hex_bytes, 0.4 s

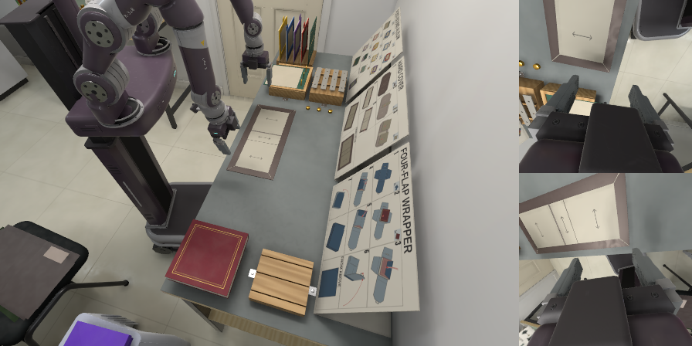R -120 644 655, 17 96 21, -28 25 -93, 94. L -31 641 988, 3 100 -1, -96 3 28, 94. Base. Camera 1604, -3 79 61, 100 3 0

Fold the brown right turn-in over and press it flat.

7EE80D7F88008008000007FE80D804800800800000800800800
